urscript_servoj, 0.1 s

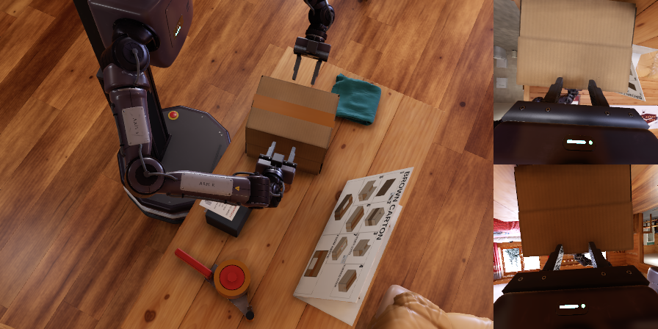R joints 53 61 -71 81 -51 48 23, 497 -190 187, 1 91 -40, -100 1 -1, 50. L joints 65 54 -90 91 -29 39 44, 497 72 187, -1 -91 -41, 100 -1 0, 50. Torso joints 793. Base. Camera 593 -910 1624, -12 40 -91, 96 28 0
servoj([0.9320, 1.0623, -1.2347, 1.4198, -0.8972, 0.8450, 0.4049]) # right
rq_move(139) # right
servoj([1.1369, 0.9409, -1.5771, 1.5815, -0.4981, 0.6871, 0.7608]) # left
rq_move(139) # left
set_torso([0.793])
set_base([0.000, 0.000, 0.0000])

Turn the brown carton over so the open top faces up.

servoj([0.8986, 1.0003, -1.2508, 1.3031, -0.8684, 0.9635, 0.3513]) # right
servoj([1.0551, 0.9015, -1.5574, 1.4901, -0.4136, 0.7888, 0.7340]) # left
set_base([0.000, 0.000, 0.0001])
